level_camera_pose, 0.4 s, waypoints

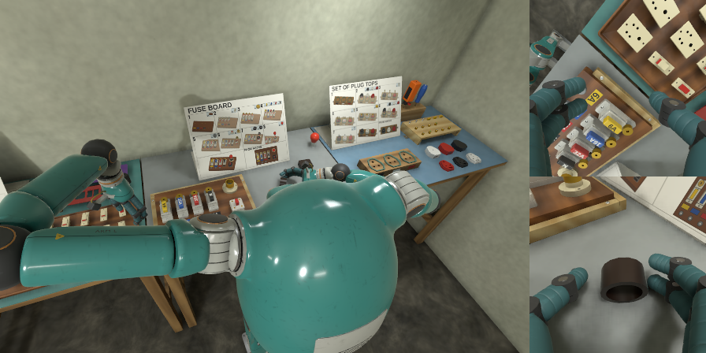R 128 825 759, -88 45 15, 16 0 99, 59, tips 0 -39 145, 12 38 147, -12 38 147. L -364 684 481, -1 100 1, -88 -1 47, 61, tips 0 40 145, 12 -39 146, -12 -38 146. Base. Camera 856, 4 72 69, 100 -6 0
R532706440412545515516500599059t500500500i500500500m500500500 L409671370499600501412499547061t500500500i500500500m500500500 B500500500

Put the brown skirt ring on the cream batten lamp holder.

R531706441451587508517500599060i500501500 L409671370499600501412499547062t500501500
